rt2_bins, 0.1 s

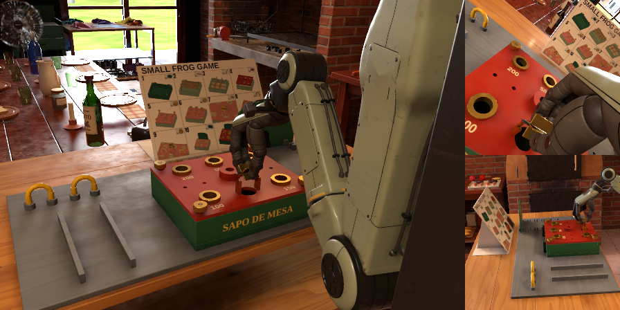R 476 35 144, 0 0 -100, 97 23 0, 11, tips 19 41 148, 31 70 150, 8 71 149, -14 51 67. Base. Camera -288 308 522, 88 -27 -39, -28 -96 3

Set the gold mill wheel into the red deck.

0 128 128 128 126 127 123 255 127 127 128 128 128 128 128 128 128 128 128 128 128 128 128
